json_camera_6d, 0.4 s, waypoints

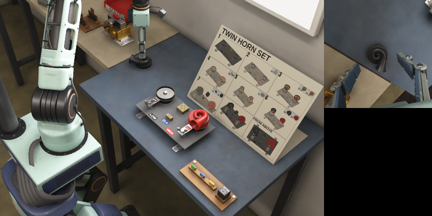R -79 -248 1576, -1 71 71, 1 71 -71, 100. Base. Camera 1056, 1 -69 -72
{"arm": {"position": [-0.079, -0.248, 1.576], "rotation": [1.000, -0.004, 0.013, 0.012, 0.707, -0.708], "gripper": 0.100}, "base": [0.000, 0.000, 0.000]}

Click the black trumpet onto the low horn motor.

{"arm": {"position": [-0.077, -0.205, 1.624], "rotation": [1.000, 0.000, 0.011, 0.008, 0.716, -0.699], "gripper": 0.100}, "base": [0.000, 0.000, 0.000]}
